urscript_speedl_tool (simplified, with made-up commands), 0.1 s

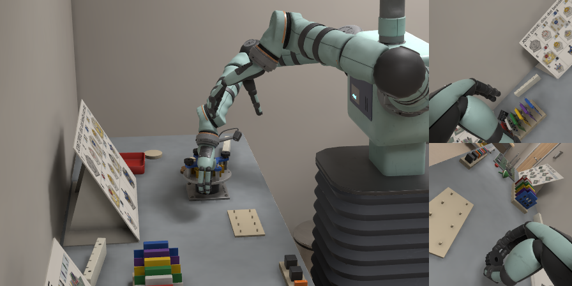R -18 782 1809, -1 100 1, -23 1 -97, 21, tips 13 21 104, 18 54 105, 4 54 105. L 48 455 1463, 0 100 0, 99 0 11, 81, tips 13 10 103, 18 -89 104, 3 -90 105. Base. Camera 859, 0 34 94, 100 0 0

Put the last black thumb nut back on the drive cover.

right: speedl(in_tool([0.022, -0.060, -0.079, 0.03, 0.02, -1.65]), a=5)
right: rq_move(235)
right: set_thumb([0.000, 0.000, 0.000])
right: set_index([0.000, 0.000, 0.000])
right: set_middle([0.000, 0.000, 0.000])
left: speedl(in_tool([0.000, 0.000, 0.000, 0.00, 0.00, 0.00]), a=5)
left: rq_move(0)
left: set_thumb([0.000, 0.000, 0.000])
left: set_index([0.000, 0.000, 0.000])
left: set_middle([0.000, 0.000, 0.000])
set_base([0.000, 0.000, 0.00])
